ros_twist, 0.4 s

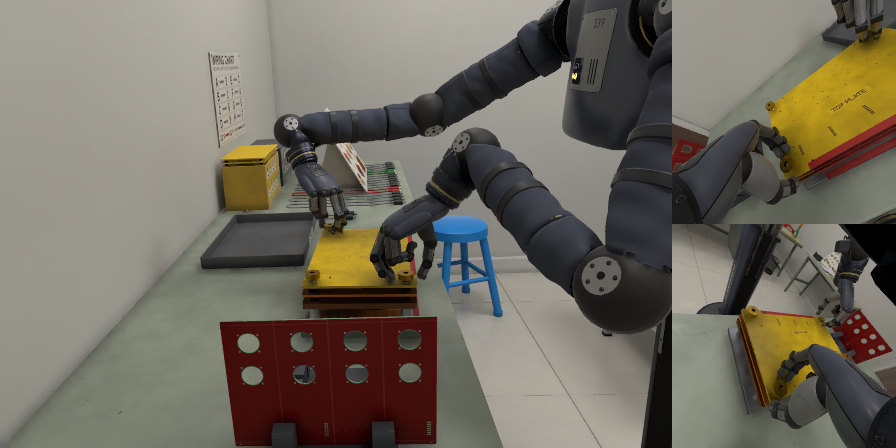R 552 -229 110, 0 0 -100, -64 77 0, 36, tips 15 22 124, 24 73 125, 6 72 125, -10 40 66, -22 39 60. L 407 53 111, 0 -1 -100, -100 -1 0, 36, tips 15 -21 124, 24 -72 125, 6 -72 125, -10 -40 66, -21 -39 60. Base. Camera 456 884 448, 7 -95 -29, -100 -6 -5

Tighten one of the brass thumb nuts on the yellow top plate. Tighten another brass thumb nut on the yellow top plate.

right_twist: {linear: {x: 0.000, y: 0.000, z: 0.000}, angular: {x: 0.01, y: -0.03, z: -0.02}}
right_gripper: {position: 0.031}
right_thumb: {thumb_x: -0.001, thumb_y: 0.010, thumb_z: 0.001}
right_index: {index_x: 0.000, index_y: -0.011, index_z: 0.001}
right_middle: {middle_x: -0.002, middle_y: -0.009, middle_z: 0.001}
right_ring: {ring_x: 0.000, ring_y: 0.000, ring_z: 0.000}
right_little: {little_x: 0.000, little_y: 0.000, little_z: 0.000}
left_twist: {linear: {x: 0.001, y: -0.001, z: -0.003}, angular: {x: 0.01, y: 0.00, z: 0.01}}
left_gripper: {position: 0.030}
left_thumb: {thumb_x: 0.000, thumb_y: -0.012, thumb_z: 0.000}
left_index: {index_x: 0.000, index_y: 0.010, index_z: 0.000}
left_middle: {middle_x: 0.000, middle_y: 0.010, middle_z: 0.000}
left_ring: {ring_x: 0.000, ring_y: 0.000, ring_z: 0.000}
left_little: {little_x: 0.000, little_y: 0.000, little_z: 0.000}
cmd_vel: {linear: {x: 0.000, y: 0.000}, angular: {z: 0.000}}
